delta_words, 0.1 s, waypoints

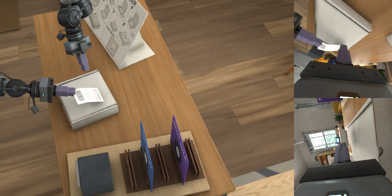R -289 1065 822, 98 20 7, -20 98 -7, 0. L -246 1037 925, 21 88 -43, 70 17 69, 0. Base. Camera 1181, 0 80 60, 100 -1 0

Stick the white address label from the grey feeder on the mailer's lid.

R left 9 down 1 away 20 tipaway 0 L up 1 ccw 1 B500500500
